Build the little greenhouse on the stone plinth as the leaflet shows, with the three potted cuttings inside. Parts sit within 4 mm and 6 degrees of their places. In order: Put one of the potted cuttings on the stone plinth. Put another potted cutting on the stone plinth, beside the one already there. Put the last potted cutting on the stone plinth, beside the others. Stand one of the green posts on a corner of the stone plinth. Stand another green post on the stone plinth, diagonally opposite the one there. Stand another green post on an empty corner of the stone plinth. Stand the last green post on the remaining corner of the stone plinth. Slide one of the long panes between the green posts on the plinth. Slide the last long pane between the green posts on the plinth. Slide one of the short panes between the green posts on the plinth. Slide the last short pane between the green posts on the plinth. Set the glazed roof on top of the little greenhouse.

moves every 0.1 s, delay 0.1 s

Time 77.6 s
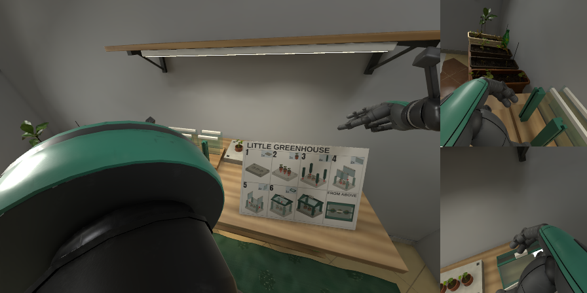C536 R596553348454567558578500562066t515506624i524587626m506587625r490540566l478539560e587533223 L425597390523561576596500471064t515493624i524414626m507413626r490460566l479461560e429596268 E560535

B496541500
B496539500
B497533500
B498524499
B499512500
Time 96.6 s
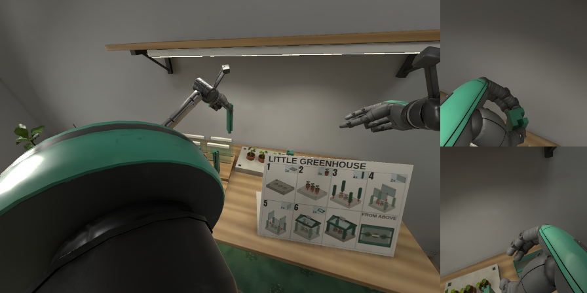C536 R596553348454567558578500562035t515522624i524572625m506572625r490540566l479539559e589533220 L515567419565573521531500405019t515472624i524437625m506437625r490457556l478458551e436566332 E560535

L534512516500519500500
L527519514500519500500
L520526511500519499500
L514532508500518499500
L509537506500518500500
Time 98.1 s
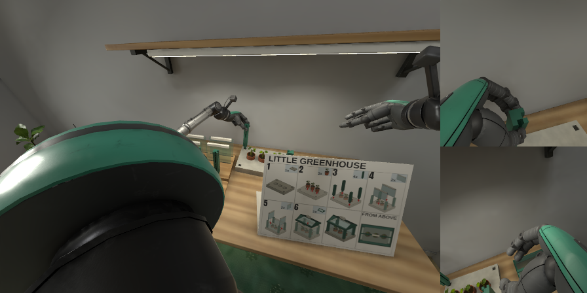C536 R596553348454567558578500562035t515522624i524572625m506572625r490540566l479539559e589533220 L534600427565573477467500406019t515472624i524438625m506437625r490457556l478458551e454566341 E560535

L501501503499501501500t503485496m500507498
L501502503498502501500
L501503502
L500505500
L500505500
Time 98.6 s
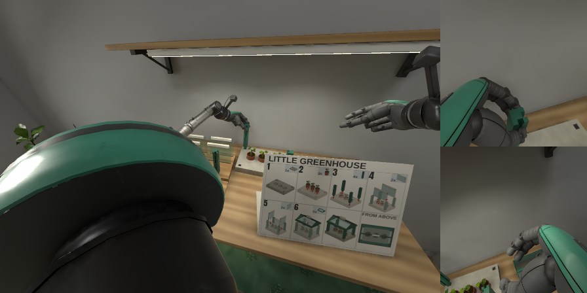C536 R596553348454567558578500562035t515522624i524572625m506572625r490540566l479539559e589533220 L534601428564573475465498406019t516472624i524437625m507438626r490457556l478458551e458566342 E560535

L499506500
L499508499t500485496
L500509499
L501510500t498486496
L500511500
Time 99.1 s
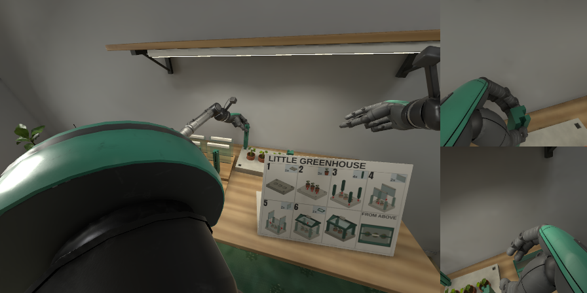C536 R596553348454567558578500562035t515522624i524572625m506572625r490540566l479539559e589533220 L534603429564573475466498406019t518471624i524437625m507438626r490457556l478458551e459567342 E560535

L500510499
L500508499
L500507499
Lt497486496
L500500501500500500500
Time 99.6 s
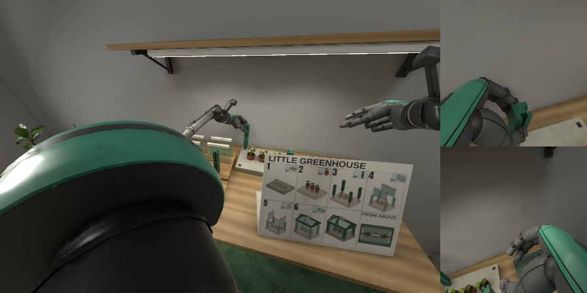C536 R596553348454567558578500562035t515522624i524572625m506572625r490540566l479539559e589533220 L534605429564573475465498406019t518471624i524437625m507438626r490457556l478458551e459567342 E560535

L500500500
hold
hold
hold
hold
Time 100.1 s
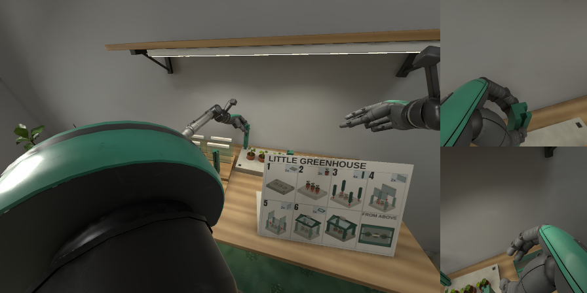C536 R596553348454567558578500562035t515522624i524572625m506572625r490540566l479539559e589533220 L534605428564573475465498406019t516471624i524437625m507437626r490457556l478458551e459567342 E560535

L500497500500500501500
L500494500
L500494500
hold
L500498499
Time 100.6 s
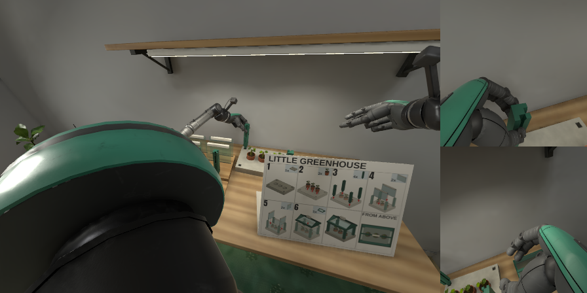C536 R596553348454567558578500562035t515522624i524572625m506572625r490540566l479539559e589533220 L534604428563573475465498406019t515471624i524437625m507437626r490457556l478458551e458566342 E560535

hold
hold
L499500500500498500500
L498501499500496501500
L498502499
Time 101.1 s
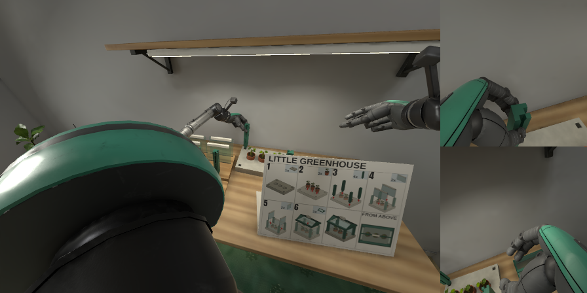C536 R596553348454567558578500562035t515522624i524572625m506572625r490540566l479539559e589533220 L534604428564573476467498406019t515471624i524437625m507437626r490457556l478458551e456566341 E560535

L499503499500498500500
L500504500
L501505500
L501505500
L500506500
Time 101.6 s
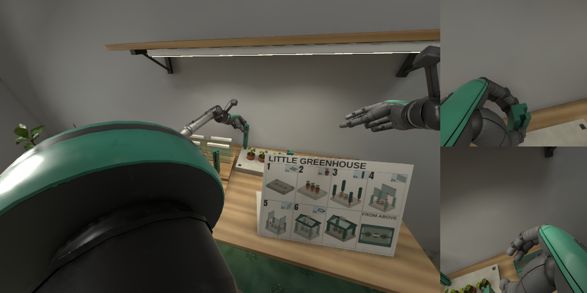C536 R596553348454567558578500562035t515522624i524572625m506572625r490540566l479539559e589533220 L534606428564573478470498405019t515471624i524437625m507437626r490457556l478458551e456567341 E560535

L499506500
L500505499m499508496
L500505499
L500505500
hold
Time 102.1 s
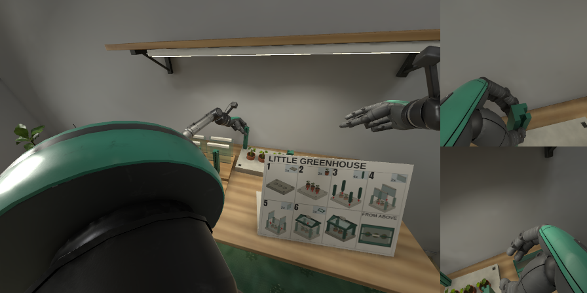C536 R596553348454567558578500562035t515522624i524572625m506572625r490540566l479539559e589533220 L534609428564573478470498405019t515471624i524437625m507437626r490457556l478458551e457569341 E560535

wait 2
Lt500493498i499503499m500504498
L499499500t501500500i500501500m500501500
L498498500t500501500i500499500m500499500
L497497501t500501500i500498500m500498500
L490491503t500501500i500497500m500497500
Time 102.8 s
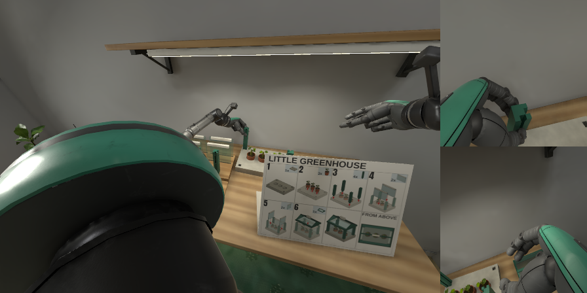C536 R596553348454567558578500562035t515522624i524572625m506572625r490540566l479539559e589533220 L533609428564573478470498405022t515473624i524436626m507436626r490457556l478458551e457569341 E560535

L483484504t500502500i500497500m500497500
L478478501500496500500t500508500i500491500m500491500r500502504l500501503
L478475495500492499500t500513500i500487500m500487500
L483477488500488499500t500510500r500502507l501502506e460488488
L489480484501487499500e465495484
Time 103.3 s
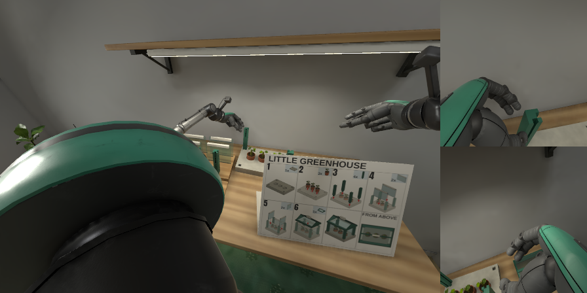C536 R596553348454567558578500562035t515522624i524572625m506572625r490540566l479539559e589533220 L524599428566573483478498403043t515482624i524425626m507424626r490459559l478459554e443563338 E560535

L490484480501485499500m500498499r500501504l500500503e469503481
L489487476500483499500r500500502l500500502e472511476
L486490473500482498500r500500502l500500502
L484493472501482498500r500500502
L483497471501481499500
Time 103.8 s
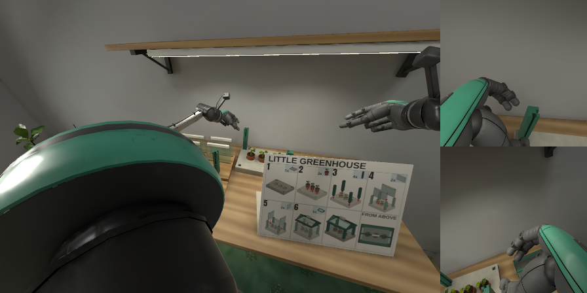C536 R596553348454567558578500562035t515522624i524572625m506572625r490540566l479539559e589533220 L518592418570572505507500400050t515486624i524421626m507420625r490460565l478461559e429570325 E560535

L483499470500481499500
L484499469500481498500
L484500469500481498500
L484500470500482499500e498519474
L485500470500482499500e498515476
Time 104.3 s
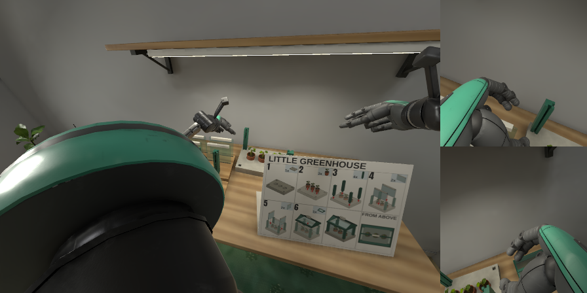C536 R596553348454567558578500562035t515522624i524572625m506572625r490540566l479539559e589533220 L509590403565569530541502409050t515486624i524421626m507420625r490460566l478461559e426582309 E560535

L485500470500481499500e501514479
L485500469500481498500e503514479
L487501473500482499500e505513484
L489500480500482499500e508510493
L492500486500481499500e511509501
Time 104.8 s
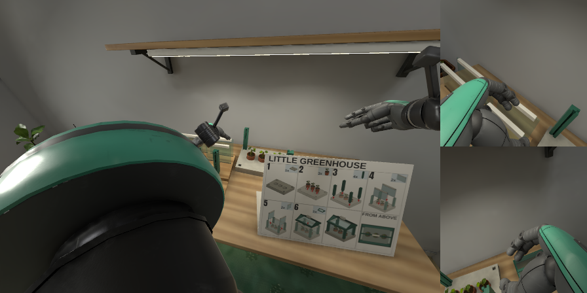C536 R596553348454567558578500562035t515522624i524572625m506572625r490540566l479539559e589533220 L500588389553567552568502427050t515486624i524421626m507420625r490460566l478461559e427589300 E560535

L494501489500481499500e513509506
L494504486500482499500e513509505
L493508480499482499500e511509501
L491513473500482498500e508508494
L489518469500482498500e507510485
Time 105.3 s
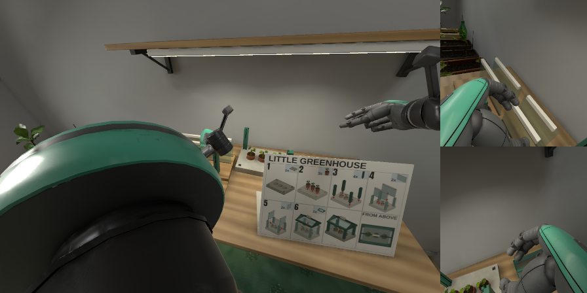C536 R595553348454567558578500562035t515522624i524572625m506572625r490540566l479539559e589533220 L495589381534565568589501454050t515486624i524421626m507420625r490460566l478461559e432593300 E560535

L488522472500485499500e508514475
L489522480499491500500e508514470
L493517488499496500500e506510475
L497508495
hold
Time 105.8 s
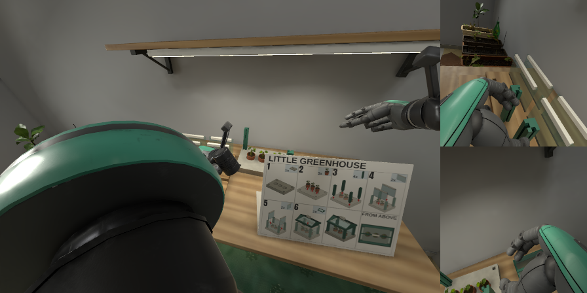C536 R596553348454567558578500562035t515522624i524572625m506572625r490540566l479539559e589533220 L489598371522564574596500471050t515486624i524421626m507420625r490460566l478461559e434598289 E560535

L500501500
hold
hold
L503506506500499500500t500497500i500503500m500502500
L506512513t500495500i500505500m500505500
L507516517499499501500i500504500
